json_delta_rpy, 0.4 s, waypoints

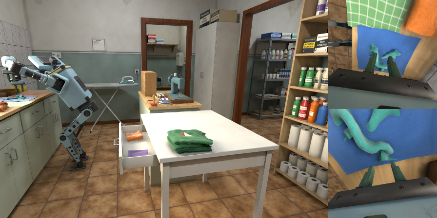R 555 -97 959, -1 -1 -100, 100 -1 -1, 47. L 519 113 1092, 1 -1 -100, 100 -1 1, 30. Base. Camera -512 2365 1291, -25 -94 -25, -97 25 1

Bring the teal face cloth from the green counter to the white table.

{"right": {"position": {"x": 1.8, "y": 0.9, "z": -50.8}, "rotation": {"roll": 0.6, "pitch": -0.3, "yaw": 0.0}}, "left": {"position": {"x": -0.2, "y": 0.1, "z": -0.1}}, "base": {"forward": -0.1, "left": 0.1, "turn_left": 0.0}}
